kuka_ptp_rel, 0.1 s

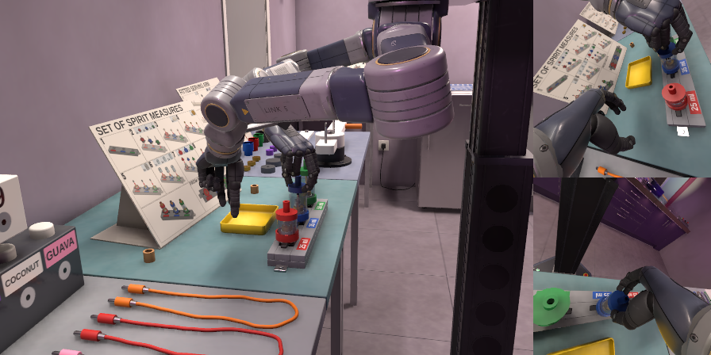R joints 7 73 -93 85 109 -75 -77, 298 79 120, 0 0 -100, -86 51 0, 36, tips 15 20 124, 24 71 125, 6 71 125, -10 43 56, -22 42 51. L joints 86 79 -101 107 102 -55 -47, 393 269 133, 0 0 -100, -50 87 0, 52, tips 15 -13 124, 23 -80 125, 6 -80 125, -10 -41 66, -22 -39 59. Torso joints 658. Base. Camera 98 1115 447, 24 -93 -28, -97 -24 -4

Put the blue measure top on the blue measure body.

R: PTP_REL {A1 -0.02, A2 -0.15, A3 -0.08, A4 -0.12, A5 -0.11, A6 0.06, A7 -0.12}
R: GRIP(20.7)
L: GRIP(51.9)
